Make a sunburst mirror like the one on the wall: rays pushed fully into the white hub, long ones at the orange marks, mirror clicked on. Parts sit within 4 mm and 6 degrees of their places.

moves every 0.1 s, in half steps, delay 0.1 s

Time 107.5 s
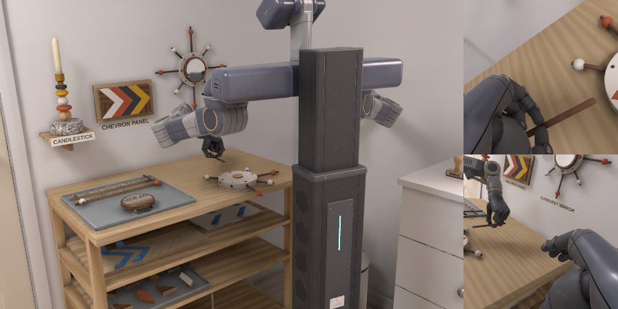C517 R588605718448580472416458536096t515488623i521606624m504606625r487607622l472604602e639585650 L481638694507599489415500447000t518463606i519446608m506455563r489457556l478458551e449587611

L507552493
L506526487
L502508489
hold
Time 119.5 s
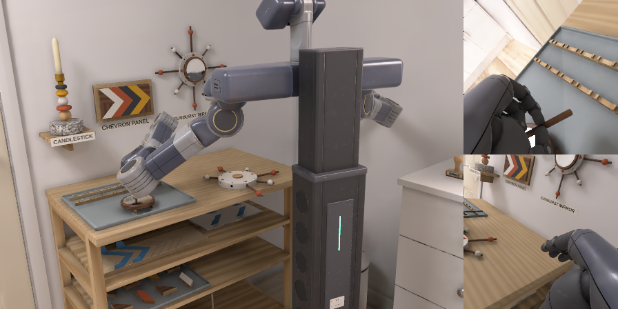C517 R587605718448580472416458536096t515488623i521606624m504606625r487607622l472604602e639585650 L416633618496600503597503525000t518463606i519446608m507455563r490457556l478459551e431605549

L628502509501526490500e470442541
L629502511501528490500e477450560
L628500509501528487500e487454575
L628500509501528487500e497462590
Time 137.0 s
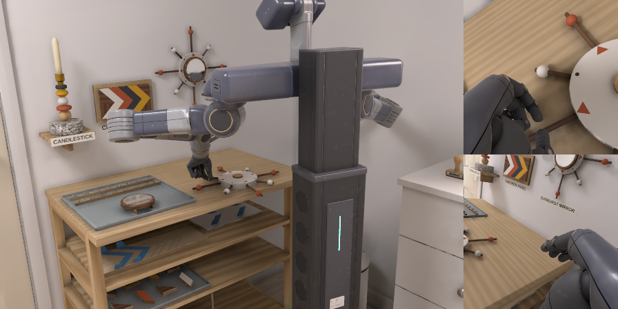C517 R587605718448580472416458536096t515488623i521606624m504606625r487607622l472604602e639585650 L475643644526596496544484412003t518466606i519440608m506456573r490459565l478460558e421573567

Re497500502 L449424507512502490500e495458434
Re497500502 L433444511518502484500l500500501e499482417
L442466509516502487500
L463484505510502493500l500501501
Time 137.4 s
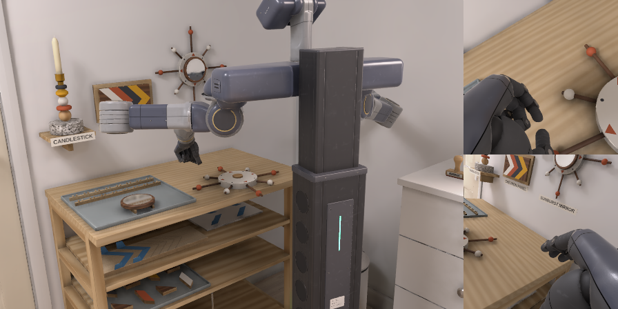C517 R587605718448580472417458536096t515488623i521606624m504606625r487607622l472604602e639585650 L464628647534594505543490410003t518466606i519440608m506457574r490460566l478460559e420564553

L485496503505500497500
hold
hold
hold
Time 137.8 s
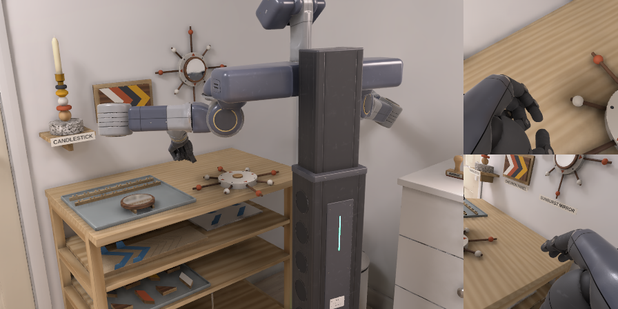C517 R587605718448580472416458536096t515488623i521606624m504606625r487607622l472604602e639585650 L461627648536593508542492410003t518466606i519440608m506457574r490460566l478461560e420564549

hold
hold
B498503504
B493513514
B485527529
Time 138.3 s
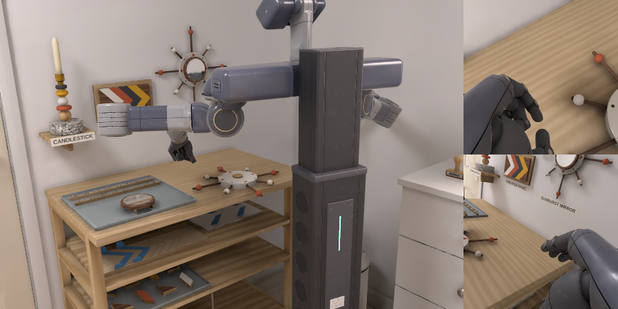C517 R586606718448580471416458535096t515488623i521606624m504606625r487607622l472604602e638585650 L460627646535593508543491410003t518466606i519440608m506457574r490460566l478461560e420564548

B477538541
B473545549
B472547552
L503498501 B474544549
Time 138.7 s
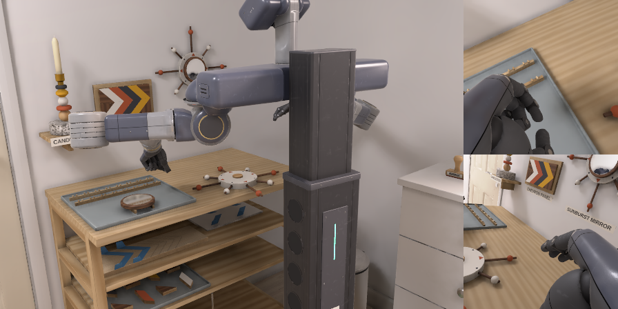C517 R552605704452580465412458523096t515488623i521606624m504606625r487607622l472604602e617585645 L436627616534593513554492417003t518466606i519440608m506457574r490460566l478461560e411564518

B478535540
B485524527
B493511513
hold
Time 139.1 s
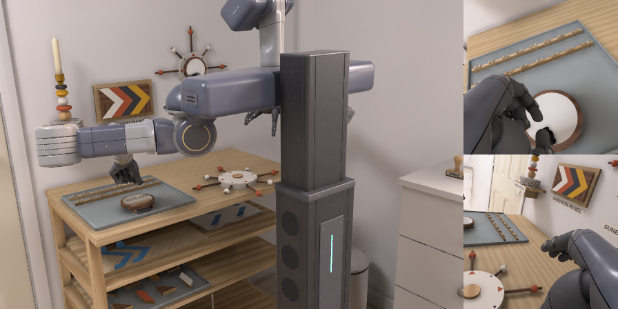C517 R526604689456581460410458514096t515488623i521606624m504606625r487607622l472604602e594585638 L421627590533593517563492423003t518466606i519440608m506457574r490460566l478461560e406564487

hold
hold
hold
hold
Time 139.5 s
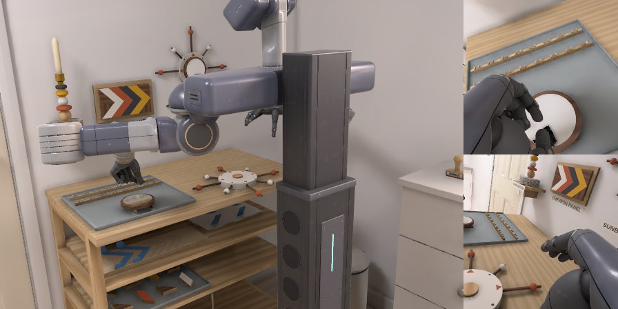C517 R527606691456580459410458514096t515488623i521606624m504606625r487607622l472604602e593585638 L422627592533593516563491423003t518466606i519440608m506456574r490460566l478461560e406564486

hold
hold
hold
hold
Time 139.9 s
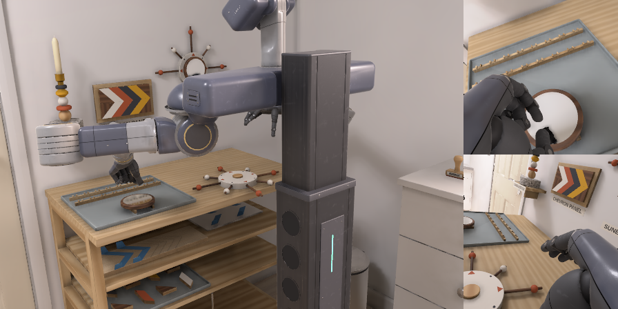C517 R527605690456580460410458514096t515488623i521606624m504606625r487607622l472604602e593585638 L421627591533593516563491423003t518466606i519440608m506456574r490460566l478461560e406564485

hold
Lt500502503i499497504
Lt500512513i497485514
Lt500525518i496468517
Lt500537513i498463510
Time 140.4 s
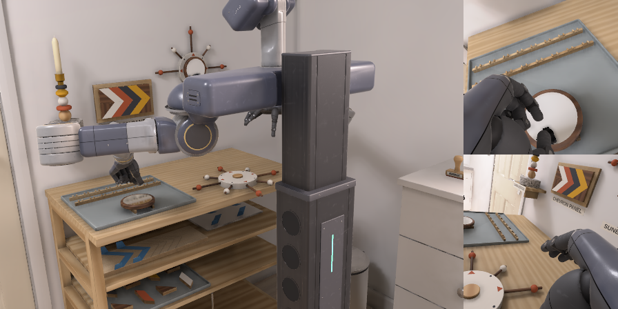C517 R527605690456580460410458514096t515488623i521606624m504606625r487607622l472604602e593585638 L421627591533593516563491423009t518470612i517435615m506456574r490460566l478461560e406564485

Lt498531504i500472500
Lt498519498
Lt498509498
hold
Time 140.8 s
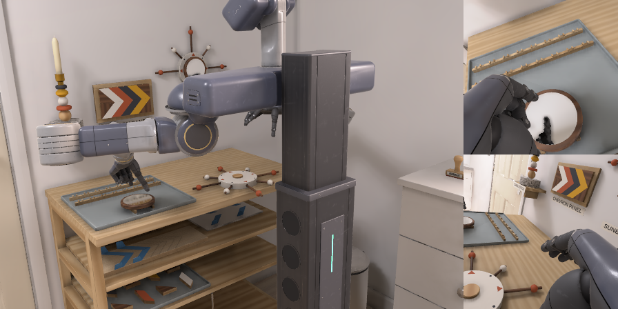C517 R527605690456580460410458514096t515488623i521606624m504606625r487607622l472604602e593585638 L421627591533593516563491423066t516508624i515398625m506456574r490460566l478461560e406564485

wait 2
Ri498500500m500487500r500495501
Ri496500500m500461491r500472499l501485506
Ri495500500m501444468r501440477l505454502
Rm502455454r502443452l507438477
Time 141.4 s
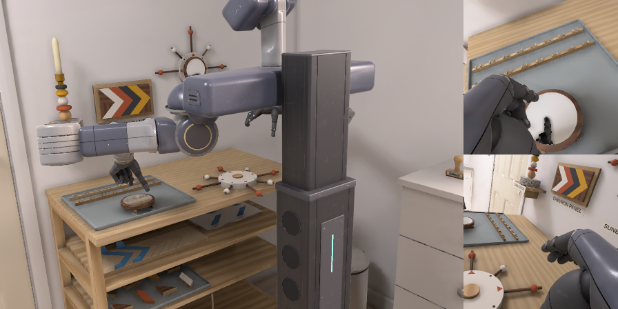C517 R527605690456580460410458514094t515488623i519606624m504588624r487596623l472600604e593585638 L421627591533593516563491423070t515512623i515399625m506456574r490460566l478461560e406564485

Ri498500500m502479461r505469448l506455454
Rr502494470l504484459
Rr500500490l501499482
Rr500500498
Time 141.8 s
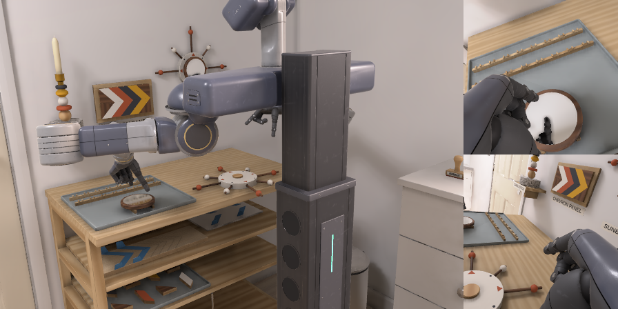C517 R527605690456580460410458514072t515488623i515605624m506544576r490540569l478538566e593585638 L421627591533593516563491423070t515512623i515399625m506456574r490460566l478461560e406564485

R497500495t500506502i500494502r500500498l501500497 L499500498t500494501i500506500
R490502488499502498500t500512501i500489501r500500499 L496500498502500499500t500488501i500511500
R474506474499506496500t500511501i500488501 L491502497503500498500t500486501i500511500
R448514453498512494500t500511500i500489500 L482506495506500498500t500487500i500511500
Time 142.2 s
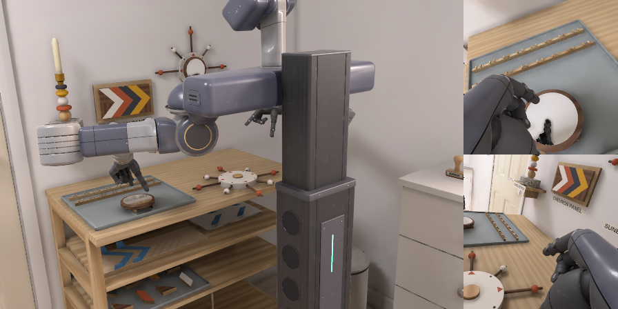C517 R526606690456580460410459515062t515494625i515599626m506544575r490540566l479539561e594586637 L421627591533593517563492423060t515506624i515406626m506456574r490460566l478461560e406565485

R426520434496518491500t500510500i500488500e534540464 L474508493508502497500t500487500i500512500
R412524424495520489500t500511500i500488500e527532468 L468510495508502495500t500497500i500503500
R407524420495522489500t500502500i500498500e518526476 L468510495510502493500t501482499i501516498m500500498r500500499l501499499
R407526420495522492500t501517499i501485499m500500498r500500498l500501498e509518485 L469510496511502495500t500496500i500503500m500500501r500501500l501500500
